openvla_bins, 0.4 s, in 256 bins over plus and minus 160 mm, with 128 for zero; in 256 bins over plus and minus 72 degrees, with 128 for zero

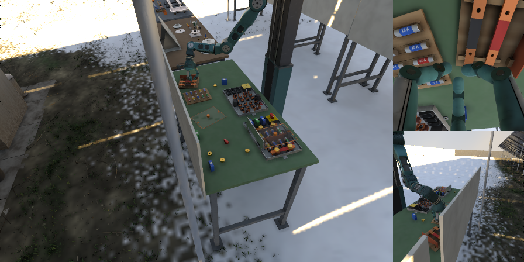R -33 -415 1818, 16 73 67, 48 -65 59, 16, tips 0 -20 150, 13 7 148, -13 7 148. Base. Camera 1890, -9 -72 -69

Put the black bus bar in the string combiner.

98 123 147 135 162 166 65 128 128 128 128 128 128 128 128 128 128 128 128
